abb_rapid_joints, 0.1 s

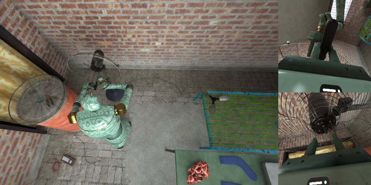R joints 81 28 -81 114 19 -75 2, 606 -1 1049, 91 37 -16, -11 -16 -98, 50. L joints 51 21 -43 62 -51 101 139, 521 58 990, -21 -85 48, -9 -47 -88, 26. Torso joints 270. Base. Camera -298 -416 2359, 40 -3 -91, -17 -98 -4
T_ROB_R: MoveAbsJ [81.0,27.7,-80.7,114.3,19.5,-75.4,2.3], vmax, fine, tool0;
T_ROB_R: g_MoveTo 50.3;
T_ROB_L: MoveAbsJ [51.2,20.6,-43.5,61.9,-51.5,100.7,138.6], vmax, fine, tool0;
T_ROB_L: g_MoveTo 26.5;
Set_torso [269.7];
Set_base [0.0,0.0,0.0];

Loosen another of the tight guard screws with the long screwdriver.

T_ROB_R: MoveAbsJ [86.9,30.7,-80.8,119.0,32.4,-71.8,-5.0], vmax, fine, tool0;
T_ROB_L: MoveAbsJ [51.3,20.6,-43.5,61.8,-51.4,100.5,139.0], vmax, fine, tool0;
T_ROB_L: g_MoveTo 0.5;
Set_base [-0.1,0.0,0.0];
